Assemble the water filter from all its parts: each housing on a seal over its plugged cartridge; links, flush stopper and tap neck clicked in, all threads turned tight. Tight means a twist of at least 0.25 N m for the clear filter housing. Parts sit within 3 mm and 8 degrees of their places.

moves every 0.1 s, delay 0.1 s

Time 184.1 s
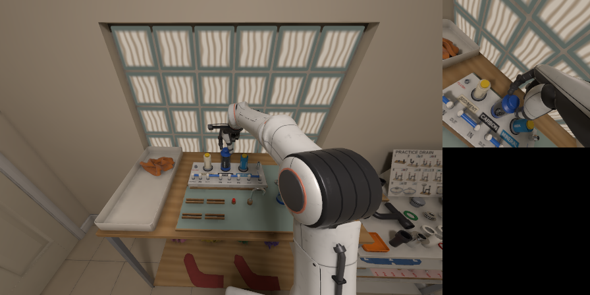C536 R506624419499600501485499599008t498546676i544587677m509563599r486558589l469557579e536545286

Rt508506500i495493499
Rt508504500i495495499
Rt509503500i494496498
Rt511503499i492497497
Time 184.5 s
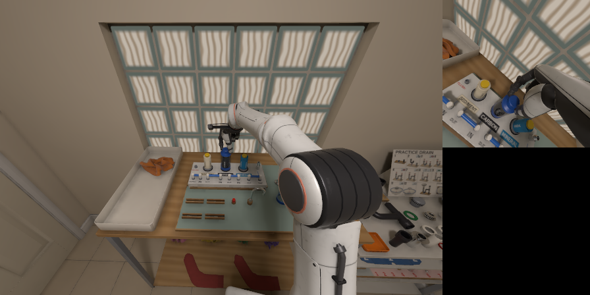C536 R506624419499600501485499599004t501549676i541585678m509563599r486558589l469557579e536545286

Rt513503499i492497498
Rt514503498i490496497
Rt515505498i491495498
Rt514506498i491494498
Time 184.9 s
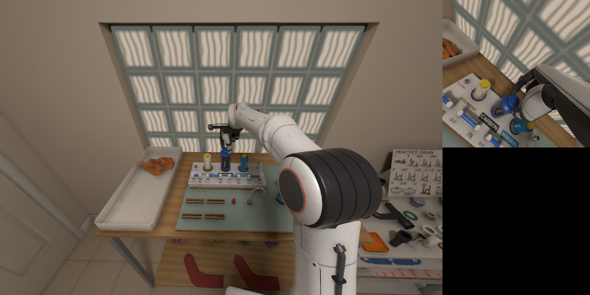C536 R506624419499600501485499599012t507544677i534590678m509563599r486558589l469557579e536545286

Rt511508498i493493498
Rt506500500i495501500
Rt503497500i498504500
Rt502496499i500505500
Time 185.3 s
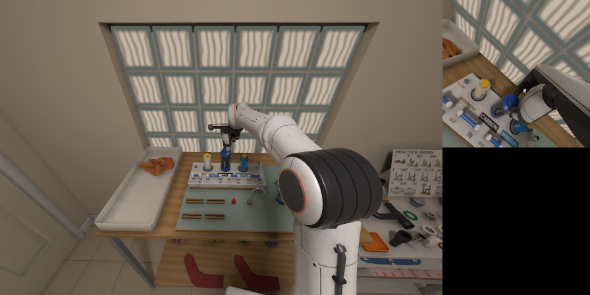C536 R506624419499600501485499599018t520539677i522594678m509563599r486558589l469557579e536545286

Rt497497500i505503500
Rt487501500i512499500
Rt480507500i519493500
Rt480511500i518490500
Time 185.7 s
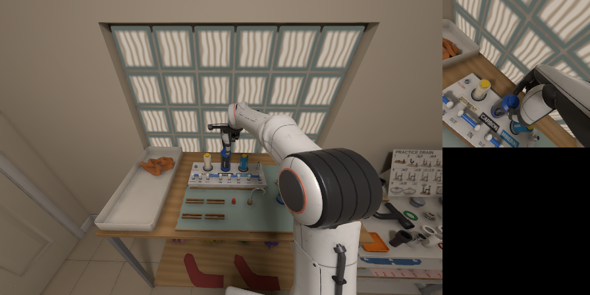C536 R506624419499600501485499599024t519536676i525598678m509563599r486558589l469557579e536545286

Rt489511499i510490499
Rt500510500i501491499
Rt507510499i495490498
Rt508509499i494491498
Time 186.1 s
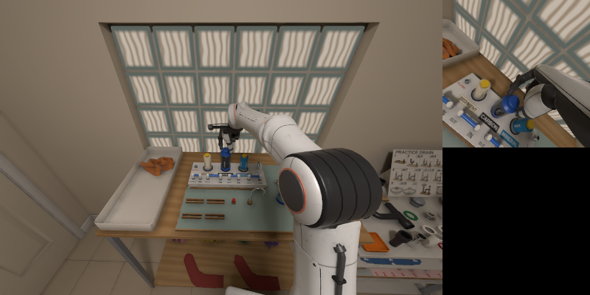C536 R506624419499600501485499599006t498548676i544586677m509563599r486558589l469557579e536545286

Rt508504500i495494499
Rt509503500i495495499
Rt511502500i493496498
Rt512503499i491496498
